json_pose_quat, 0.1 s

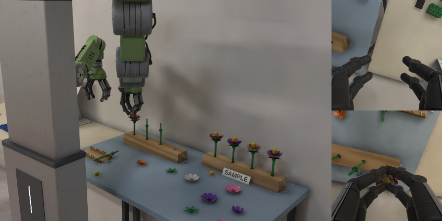R 472 182 945, 0 0 -100, -19 98 0, 0, tips 18 -6 146, 18 6 146, -18 5 147, -18 -8 146. L 461 399 974, 0 0 -100, -24 97 0, 57, tips 18 36 146, 18 -36 147, -18 -36 146, -18 36 146. Base. Camera -741 -971 1453, 75 59 -29, 62 -78 1
{"right": {"position": [0.472, 0.182, 0.945], "rotation": [0.001, -0.094, 0.996, 0.000], "gripper": 0.000, "thumb": [0.018, -0.006, 0.146], "index": [0.018, 0.006, 0.146], "middle": [-0.018, 0.005, 0.147], "ring": [-0.018, -0.008, 0.146]}, "left": {"position": [0.461, 0.399, 0.974], "rotation": [0.001, 0.123, -0.992, 0.001], "gripper": 0.057, "thumb": [0.018, 0.036, 0.146], "index": [0.018, -0.036, 0.147], "middle": [-0.018, -0.036, 0.146], "ring": [-0.018, 0.036, 0.146]}, "base": [0.000, 0.000, 0.000]}

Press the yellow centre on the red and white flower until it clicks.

{"right": {"position": [0.472, 0.182, 0.955], "rotation": [-0.001, -0.094, 0.996, 0.000], "thumb": [0.018, -0.002, 0.145], "index": [0.018, 0.001, 0.144], "middle": [-0.018, -0.001, 0.144], "ring": [-0.018, -0.003, 0.145]}, "left": {"position": [0.462, 0.399, 0.974], "rotation": [0.000, 0.123, -0.992, 0.001], "index": [0.018, -0.037, 0.147]}}
